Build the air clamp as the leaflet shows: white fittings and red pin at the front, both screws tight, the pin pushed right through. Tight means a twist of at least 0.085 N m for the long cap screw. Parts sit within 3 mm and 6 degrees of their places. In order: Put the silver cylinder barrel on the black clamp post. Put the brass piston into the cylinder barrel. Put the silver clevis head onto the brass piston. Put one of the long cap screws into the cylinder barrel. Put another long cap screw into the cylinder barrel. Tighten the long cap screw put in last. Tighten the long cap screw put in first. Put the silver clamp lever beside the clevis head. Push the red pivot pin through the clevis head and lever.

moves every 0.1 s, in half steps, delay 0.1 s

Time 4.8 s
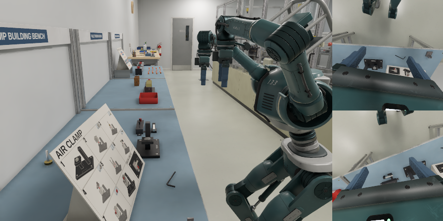C517 R546558547500600500488500401110e589514607 L555547481501600500488500401110e578505411

hold
B501499503
B504497511
B509494522
B514491533
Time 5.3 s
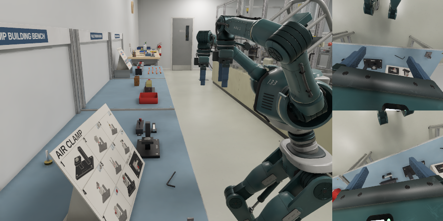C517 R544558546500600500490500400110e588514607 L555546480501600500490500400110e579505411

B518489543
B522487552
B525485560
B528483568
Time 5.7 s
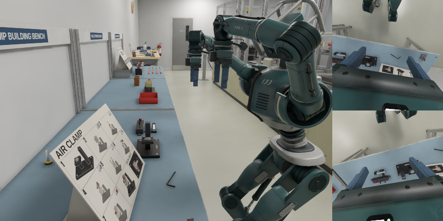C517 R532558538500600500504500400110e569514605 L551546474501600500504500400110e583505409

B531482573
B533481577
B534481580
B534480582
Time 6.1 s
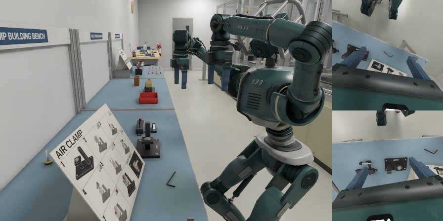C517 R514558522500600500525500403110e537514596 L546547464501600500526500403110e592505407

B534481581
B534481580
B532482575
B530482571
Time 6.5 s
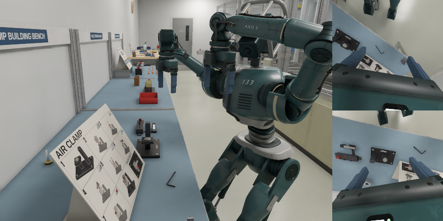C517 R499558501501600500547500412110e504514578 L544547452501600501548500412110e602505408

B527484564
B523486557
B519488548
B516490539
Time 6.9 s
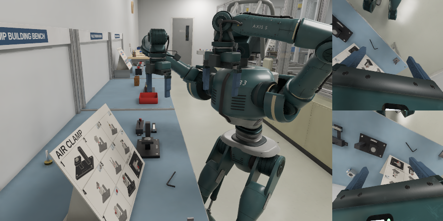C517 R491558482501600500563500422110e481514557 L545547443501600501563500422110e610505410

B512493528
B507495517
hold
hold
